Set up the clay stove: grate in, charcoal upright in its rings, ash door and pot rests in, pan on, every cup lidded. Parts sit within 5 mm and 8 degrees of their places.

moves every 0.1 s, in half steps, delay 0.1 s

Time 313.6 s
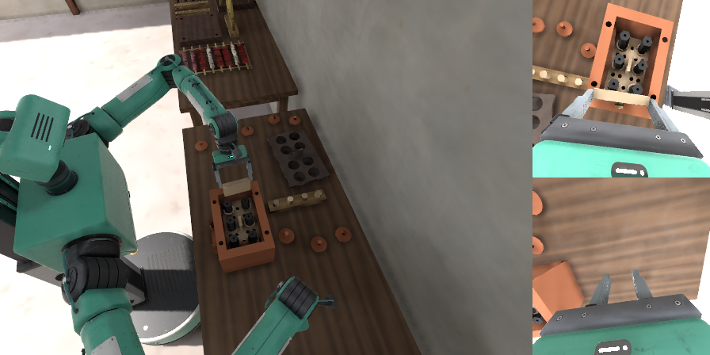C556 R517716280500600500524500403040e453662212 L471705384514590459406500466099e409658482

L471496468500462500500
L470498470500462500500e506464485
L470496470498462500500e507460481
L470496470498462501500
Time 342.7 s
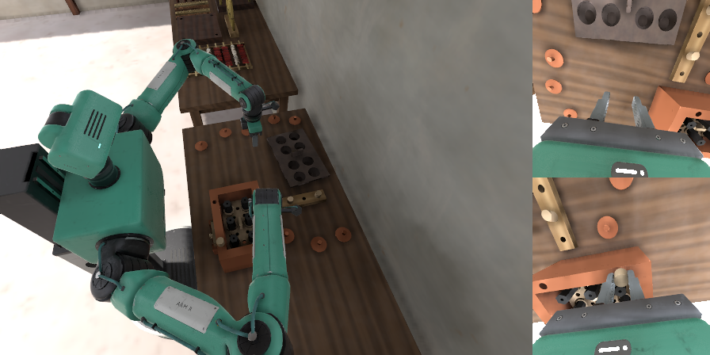C556 R500720344500600500524500403024e497639254 L486710439499600500524500403042e420656504

hold
hold
R500492498 L502500494500500498506
R500480498 L509506485
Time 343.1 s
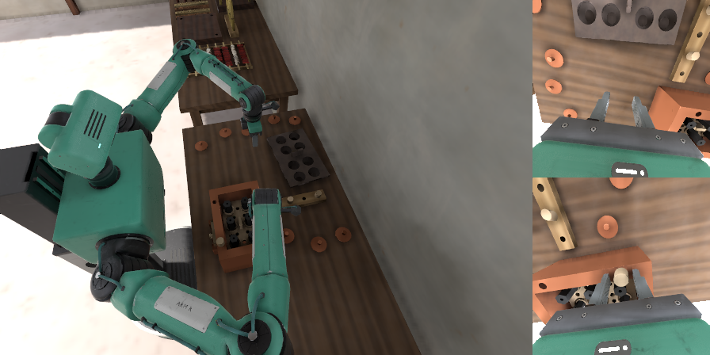C556 R499721344500600500524500403042e497639255 L486710439500600500524500403042e420657504

R500468498 L523516468
R500460496 L538526451
R507464485 L551534436
R519478465 L558540426e586506447
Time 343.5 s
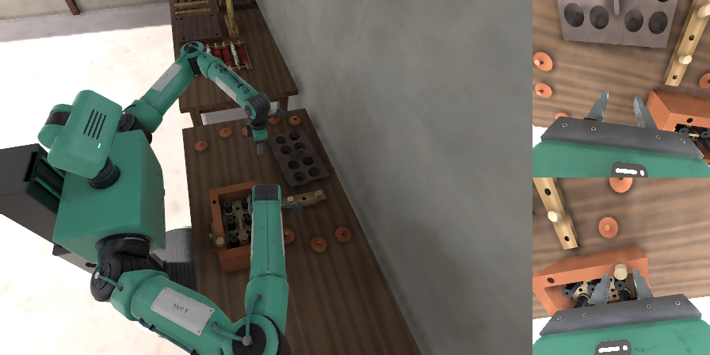C556 R500714344500600500524500403042e496637253 L493714431500600500524500403048e427657501

R535490443e478508450 L560542422e585508438
R546492425e471514438 L560542422e583514438
R548490420e469520435 L560540424e578518432
R548492422e469522441 L560542424
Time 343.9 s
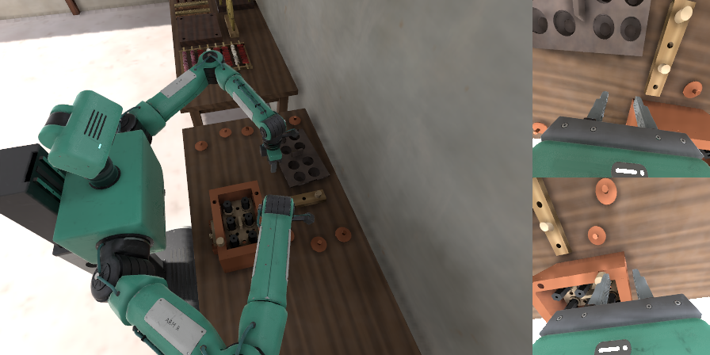C556 R508711331500600501524501403042e490639243 L506724415500600500524500403048e445659489

R539492437498500500500 L560542424
R525494458 L560542426
R514496477 L551538436
L540534451
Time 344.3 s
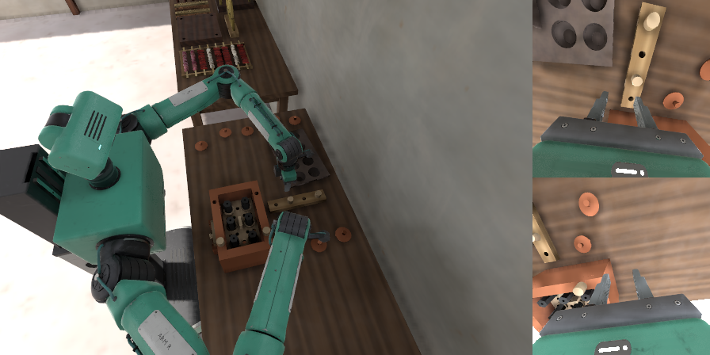C556 R516710319500600500524500403042e485642233 L519733399499600500524500403048e461664473

L525528468
L511524485
L504518496500500498500
L500512500e505500492
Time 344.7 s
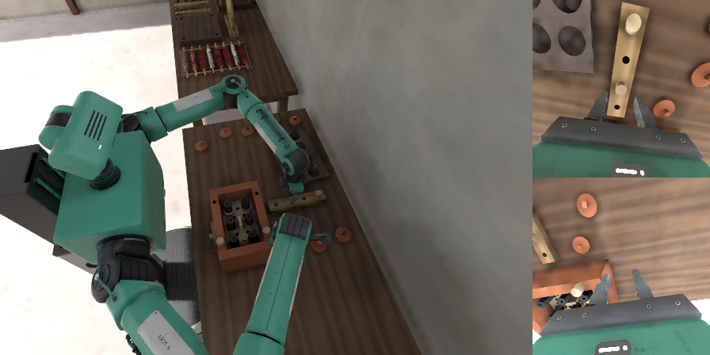C556 R516710319500600500524500403042e484643232 L524739393500600500524500403048e467669465

Le502498496
hold
hold
L498500502
hold
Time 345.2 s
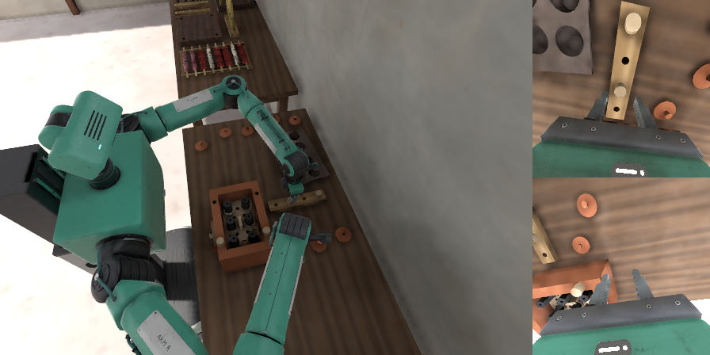C556 R516710319500600500524500403042e484643232 L525741392500600500524500403048e467669464

hold
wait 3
R496498504 L498498504
hold
hold
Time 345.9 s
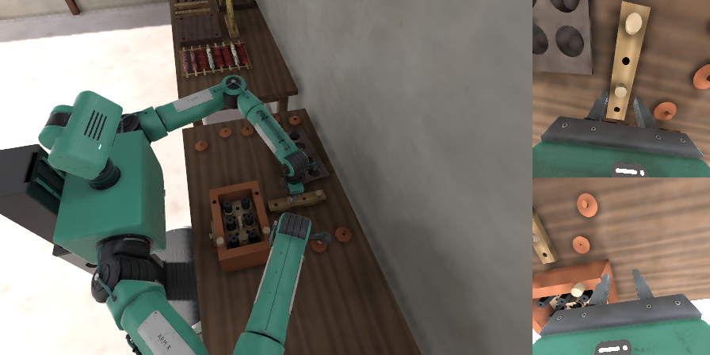C556 R516710319500600500524500403042e484643232 L525741393500600500524500403048e467669464

L498498502
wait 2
L498506502
L498518502
L498534502
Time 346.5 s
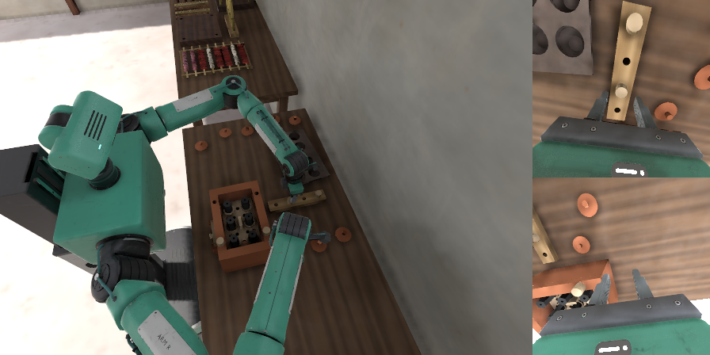C556 R516710319500600500524500403042e484643232 L525742393500600500524500403048e467669464

L498542500500500502500
L496538500
L498528502
L498514502
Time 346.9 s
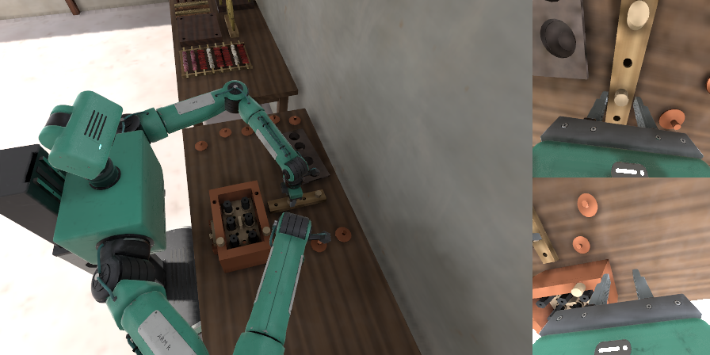C556 R516710319500600500524500403042e484643232 L525750393499600500524500403048e467674464

hold
hold
L498498500500500498465
hold
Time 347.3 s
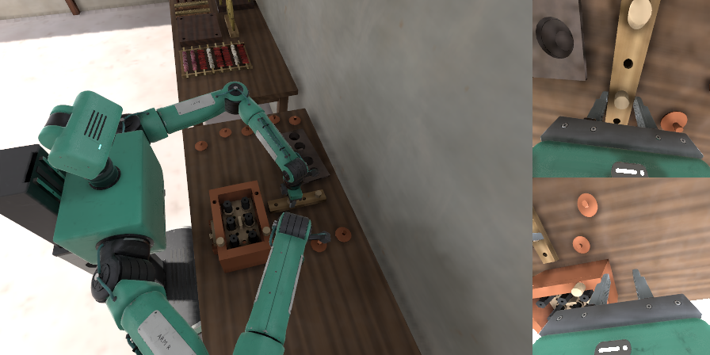C556 R516710319500600500524500403042e484643232 L525751393499600500524500403046e468675464

hold
hold
L498496502
L498484502
L498470502e500484500
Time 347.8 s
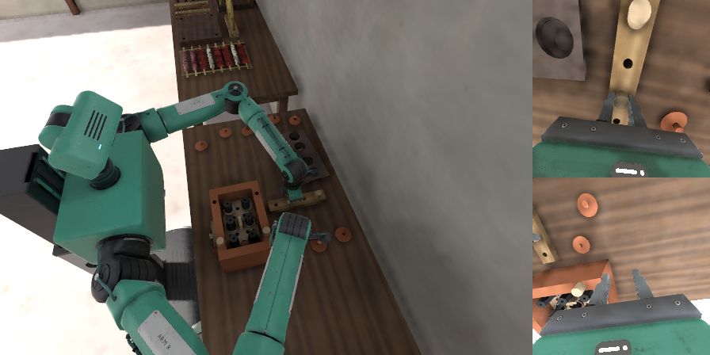C556 R516710319500600500524500403042e484643232 L525751393500600500524500403024e467675464

L496452500e498472502
L490438499e496468506
L468426493e491464511
L447420488e487458517
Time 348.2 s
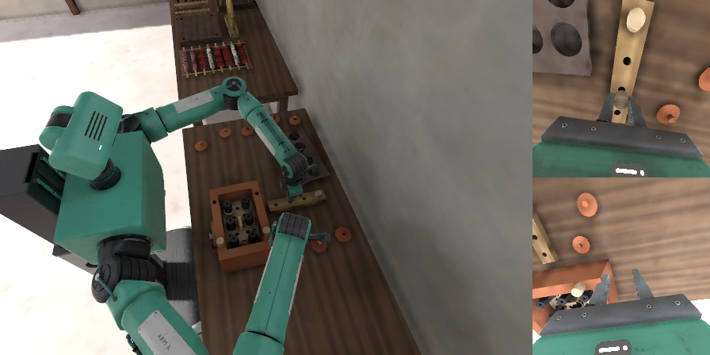C556 R516710319500600500524500403042e484643232 L524742393500600500524500403024e467670465

L431420483e482458521
R498498502500500500506 L427418484e483454517
R503502512 L423420482498500502500e481454517
R510506527 L421424482
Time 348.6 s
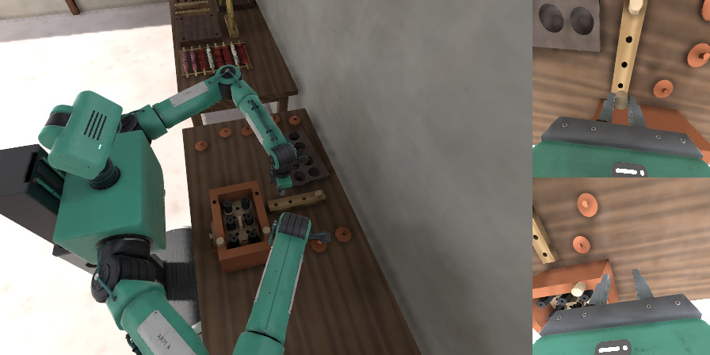C556 R516710319500600500524500403047e484643232 L511725390501600500524500403024e463660469

R522514550 L411436479
R532522573 L404452476
R539526589e555498591 L396468476
R543528596500500498500e552500598 L392478475
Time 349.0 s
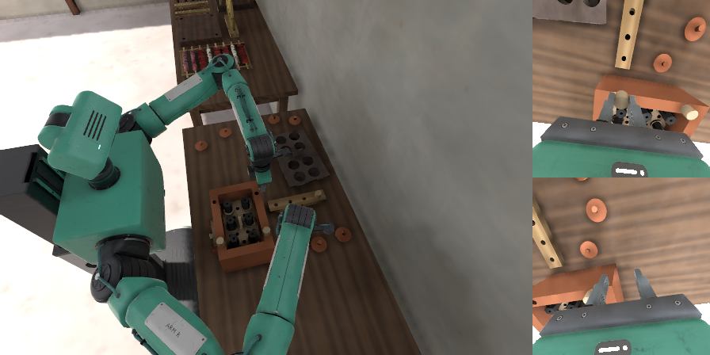C556 R521713329499600500524500403048e491642242 L493712385501600500524500403024e459651472

R545528596e548508600 L390482473
R545530596e544518602 L390484471
R544530598e538522601 L394484472
R544530598e532526601 L400486474
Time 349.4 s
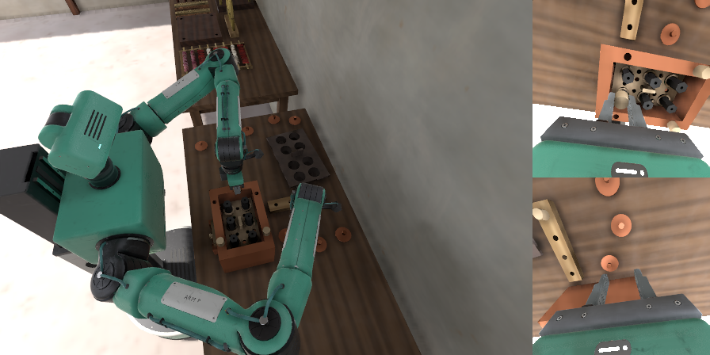C556 R532721352499600499524500403048e504645269 L467708379501600500524500403024e458645470

R545528596e528530605 L417498479
R545530596e522534606 L441512485
R545530596e516538608 L469518492
R545530596e509542611 L486520495
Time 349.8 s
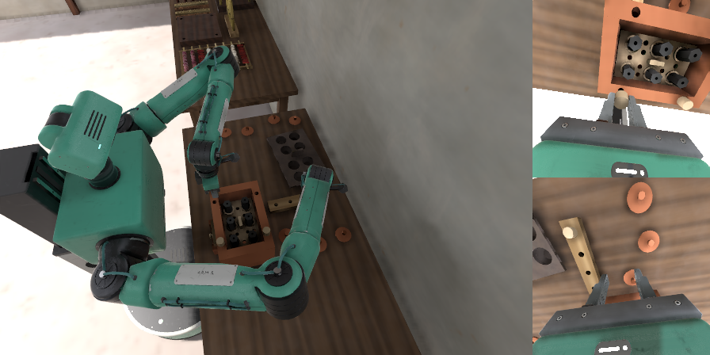C556 R540727370499600500524500403048e508649286 L453708375501600500524500403024e459642467

R545528596 L494516498
R545528594 L496510500
R538526579
R529524560
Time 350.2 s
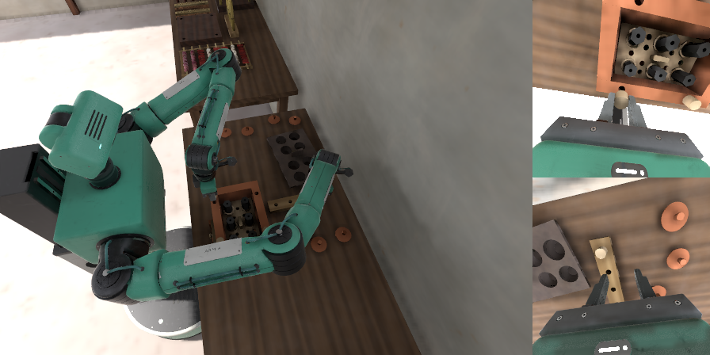C556 R550734391499600500524500403048e508659310 L451711375500600500524500403024e460644466

R519522536
R509520515
R504514502
R500510500
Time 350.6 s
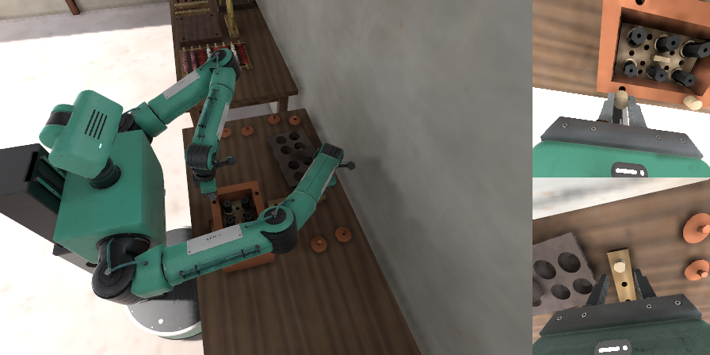C556 R554739401499600500524500403048e506666322 L451711375500600500524500403024e460644466

hold
R498500498500500498500
hold
hold
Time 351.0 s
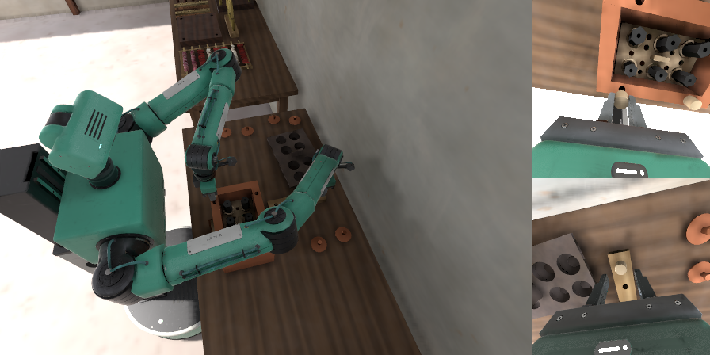C556 R554741401500600500525500403048e506667323 L451711375500600500524500403024e460644466

hold
hold
R500498496 L498500496
R500498494
hold
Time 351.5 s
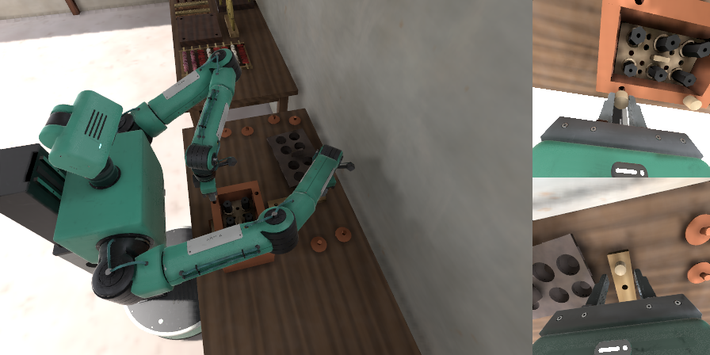C556 R555741401500600500524500403048e506667322 L451712375500600500524500403024e461644466

L498498498
L498498498
hold
L498504498
L498510498
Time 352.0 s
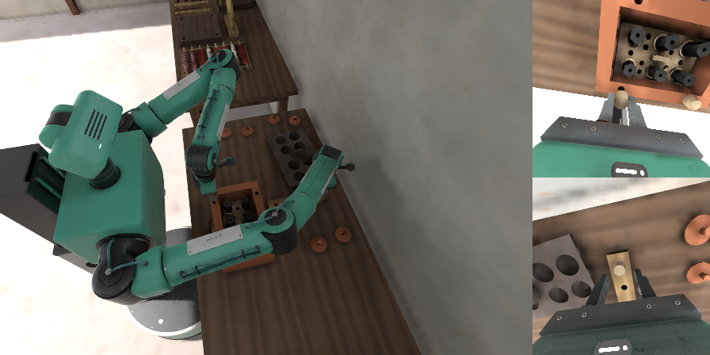C556 R555741400500600500524500403048e506667322 L451712375500600500524500403024e461644466

L496514498
L496514498
L498514498
L498514498e502504500
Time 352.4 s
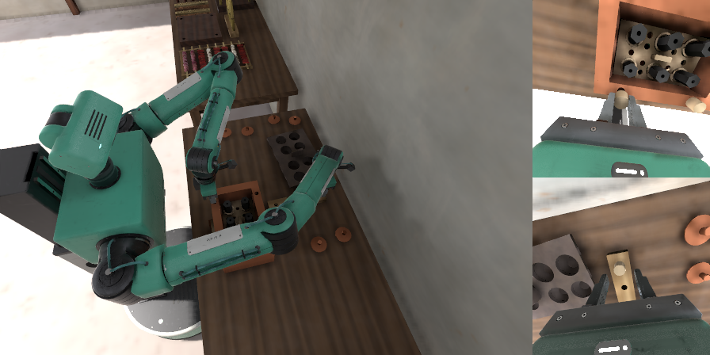C556 R555741400500600500524500403048e506667322 L451715374500600500524500403024e462645465

L498516498
L498516500
L498516500
L498514498
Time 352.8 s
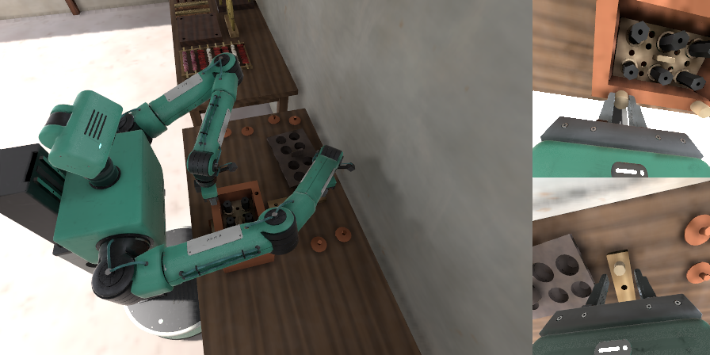C556 R555741400500600500524500403048e506666322 L451719374500600500524500403024e463647465

L498508498
L498502498
hold
hold
R496506500
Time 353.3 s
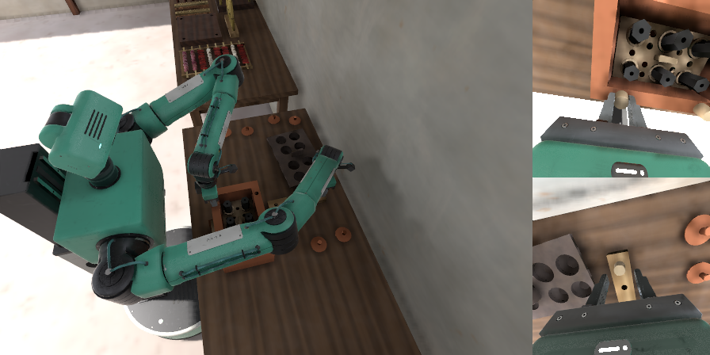C556 R555741400500600500524500403048e506666322 L451720374500600500524500403024e463648464

R496518502
R496534502500500502500
R496542502
R496538502
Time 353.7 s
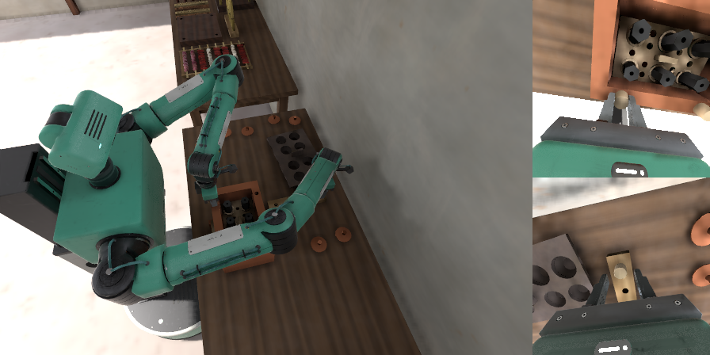C556 R554746401499600500524500403048e506669323 L451720374500600500524500403024e463648464

R496526500
R496512498
hold
hold
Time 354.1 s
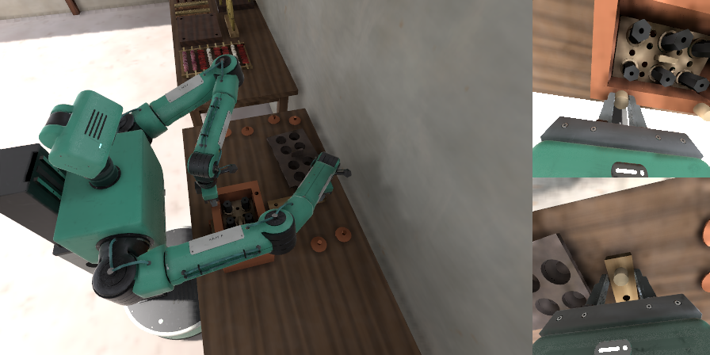C556 R554752401499600500524500403048e506673324 L451720374500600500524500403024e463648464

R498498500502500500465 L498500500500500500518
hold
R498498498
L498498498
L498490498
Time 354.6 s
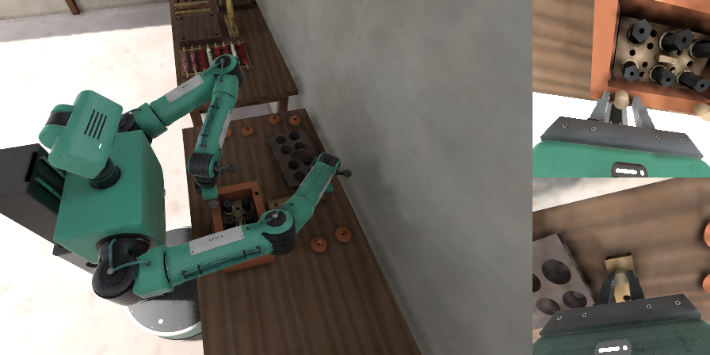C556 R554752401499600501524501403024e506673324 L451720375500600500524500403042e463648464

L498478498
L500468500
L500462500
L511470511500500500497
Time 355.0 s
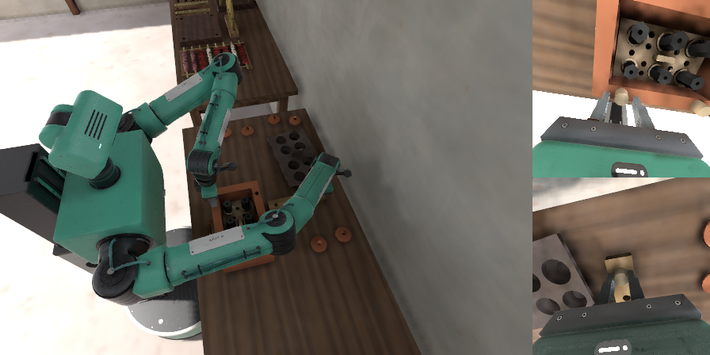C556 R554752401499600501524501403024e506673324 L451717375500600500524500403042e462646465

L528488526
L547504546500498500500
L563510561500496500500
L573510570
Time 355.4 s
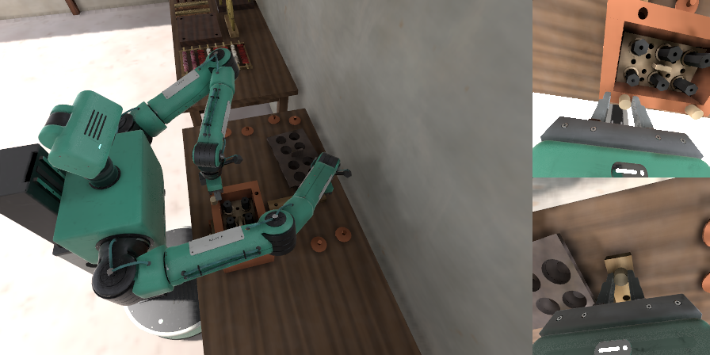C556 R554752401499600501524501403024e506673324 L457713380500600500525500403039e457647472

L574510574502498500500
L575510572502498498500e458518551
L577512572500496498500
L577512572
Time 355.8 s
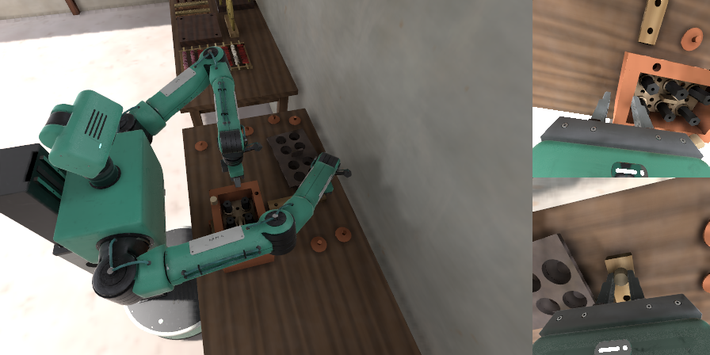C556 R554752401499600501524501403024e506673324 L473716396500600500527500404039e448652485

L574514574502498500500
L575514572502498498500
L575516570502496498500e485516517
L575520570e493514508
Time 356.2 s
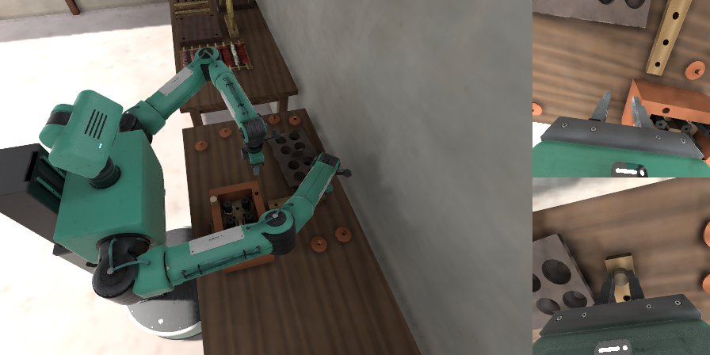C556 R554752401499600500524501403024e506673324 L490719412500600499529500404039e442657491

L575522570e498520506
L575522570500498498500e502520502
L575522570500496498500e508518497
L575522570e515516491
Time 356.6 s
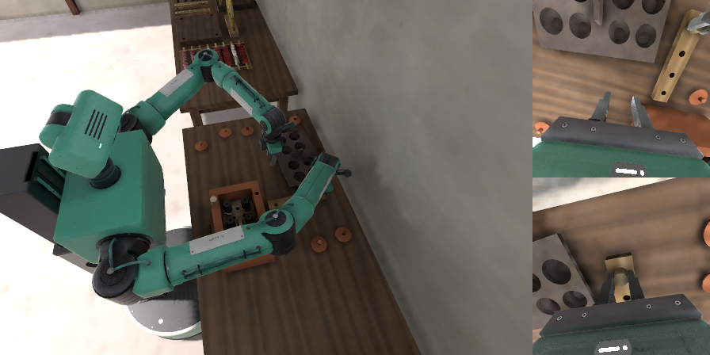C556 R554752401499600501524501403024e506673324 L506724428500600499530500405039e440661493

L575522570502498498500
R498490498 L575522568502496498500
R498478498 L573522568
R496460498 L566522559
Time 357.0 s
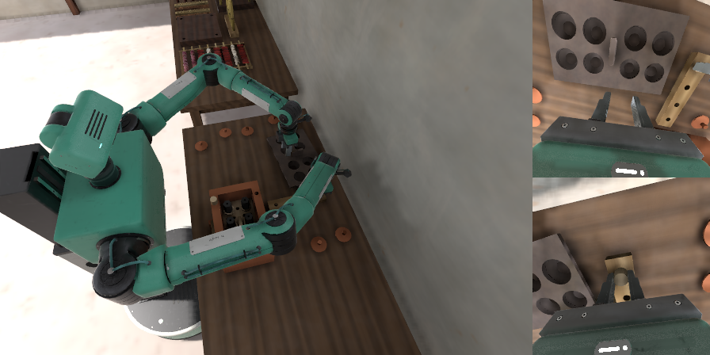C556 R554751401499600501524501403024e506673324 L523729444500600500533500406039e443664492

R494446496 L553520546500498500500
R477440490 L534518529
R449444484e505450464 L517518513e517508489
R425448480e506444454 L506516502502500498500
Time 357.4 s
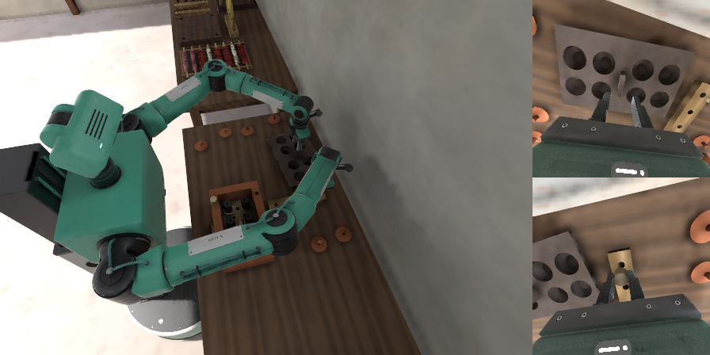C556 R552741401499600500524501403024e507666320 L534734455499600499534500406039e448669488

R412446477e502442450 L502510498
R406446475
R404446474 L498500498
R402446474
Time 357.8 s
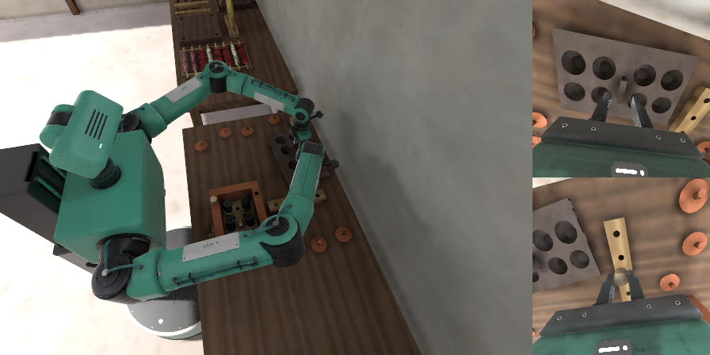C556 R535730396500600501524501403024e507653309 L535737456500600500534500406039e448669487

R402446474
R402446474
R402446472e486452473
R404446474e484450477
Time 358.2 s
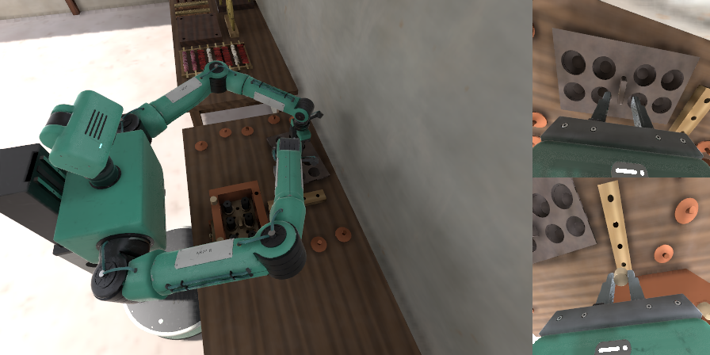C556 R514719391500600501524500403024e505642300 L535737456500600500534500406039e448669487

R408448477
R419460480
R437480483
R459500489
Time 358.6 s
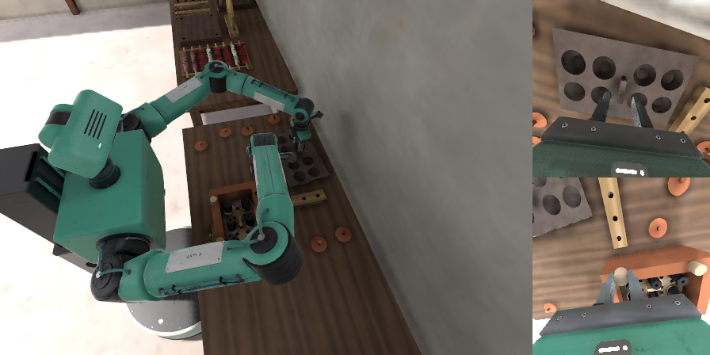C556 R494709385500600500524500403024e502631294 L535737456500600500534500406039e448669487

R478512494
R492514497
R498512498
hold
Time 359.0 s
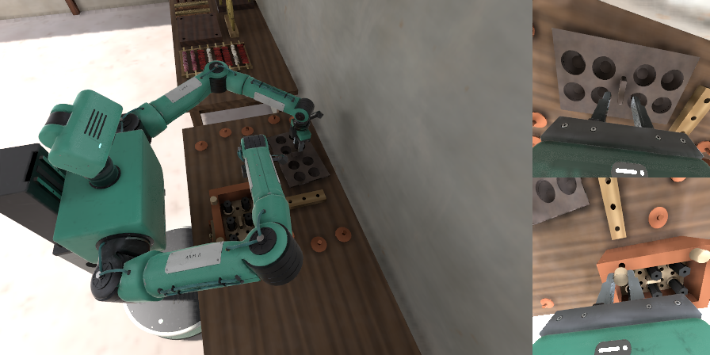C556 R490711385500600500524500403024e502632295 L535737456500600500534500406039e448669487

hold
hold
hold
R496506496
R494512496
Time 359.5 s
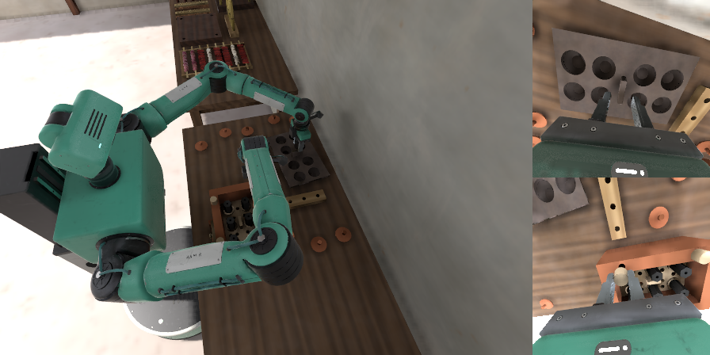C556 R490712384500600500524500403024e502632295 L535737456500600500534500406039e448669487

R496516496
R496516496e500502506
R496516496e500504506
R496514498
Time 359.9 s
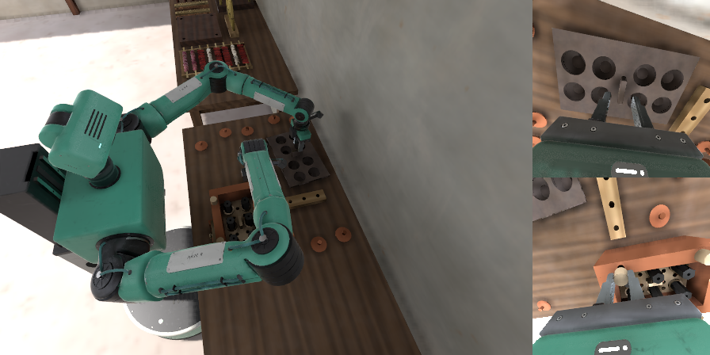C556 R489715384499600500524500403024e502633295 L535737456500600500534500406039e448669487

R498516498
R498518498
R498520498
R498514498
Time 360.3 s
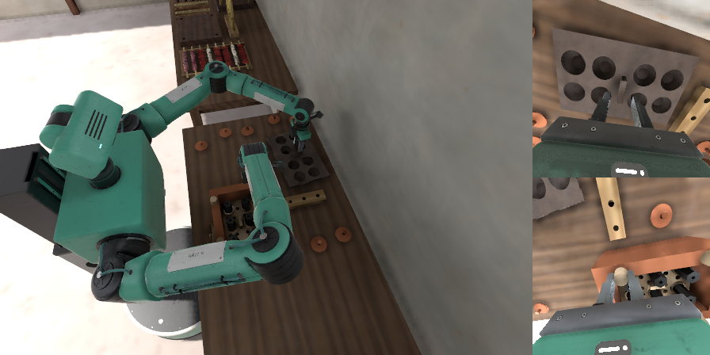C556 R489719384500600500524500403024e503635296 L535737456500600500534500406039e448669487

R498508498
hold
hold
R498504498500500500518
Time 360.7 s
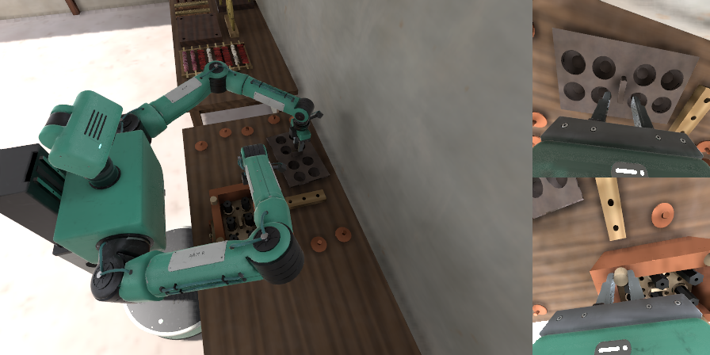C556 R489720384500600500524500403024e503636296 L535737456500600500534500406039e448669487

hold
hold
R498500498
R498496498
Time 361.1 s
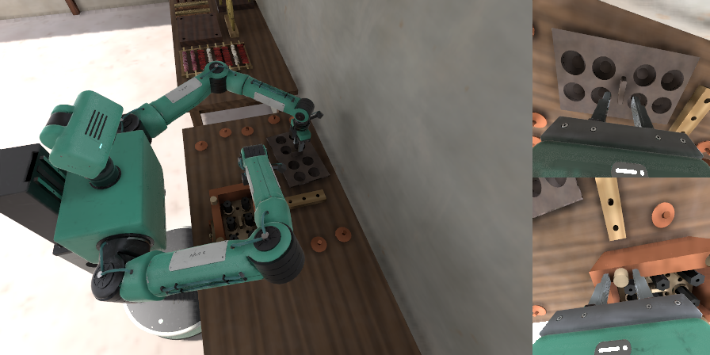C556 R489721384500600500524500403042e503636297 L535737456500600500534500406039e448669487

R498484498
R498472498
R500462496
R508460495500500500497
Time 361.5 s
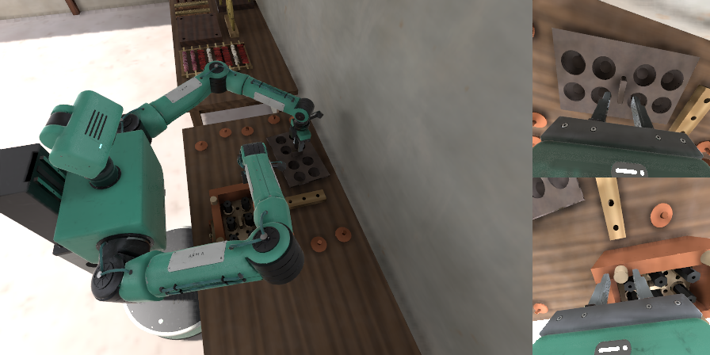C556 R489718384500600500524500403042e503635296 L535737456500600500534500406039e448669487

R529474488
R552492482
R574508476e508518473
R591518471e510524473
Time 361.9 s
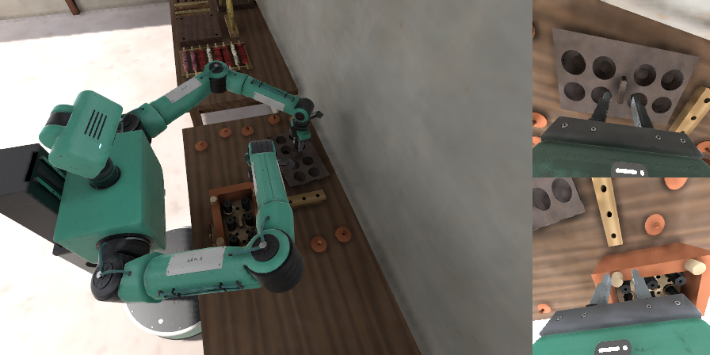C556 R497713381500600500524500403039e503634292 L535737456500600500534500406039e448669487

R597528468e512532473
R597534468
R597536468500500498500 L498498498
R597534470
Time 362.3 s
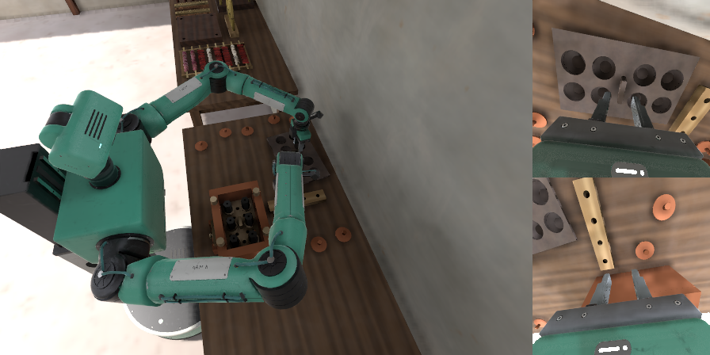C556 R518720375499600500524500403039e505640286 L535737455500600500534500406039e448669487

R597534470
R595534469e510536501
R595534467e509534507
R597534470
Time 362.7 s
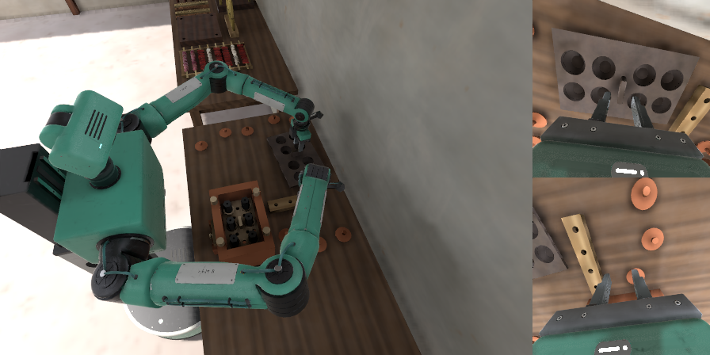C556 R540728369499600500524500403039e507649284 L535737455500600500534500406039e448669487

R595536469
R595536469
R595534469
R591532471
